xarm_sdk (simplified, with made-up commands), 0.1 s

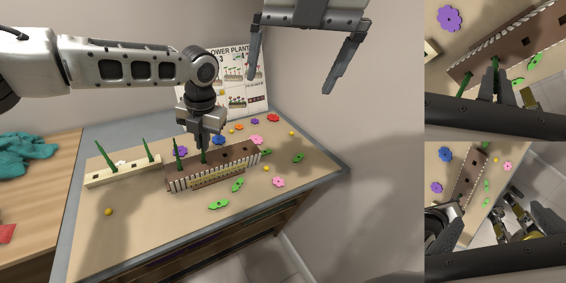R 360 -200 1168, 0 0 -100, -60 -80 0, 110. L 441 -63 961, 1 0 -100, -58 -82 0, 7. Base. Head -13 44. Camera 120 -18 1286, 70 -16 -69, -22 -98 0
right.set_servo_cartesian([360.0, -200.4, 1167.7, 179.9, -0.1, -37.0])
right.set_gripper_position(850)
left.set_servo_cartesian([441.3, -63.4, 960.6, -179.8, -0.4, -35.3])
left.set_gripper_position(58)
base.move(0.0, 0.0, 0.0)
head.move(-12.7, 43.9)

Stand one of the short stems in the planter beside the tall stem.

right.set_servo_cartesian([360.1, -200.4, 1167.6, 179.9, -0.1, -37.0])
left.set_servo_cartesian([441.3, -63.4, 944.5, -179.7, -0.5, -35.3])
left.set_gripper_position(0)
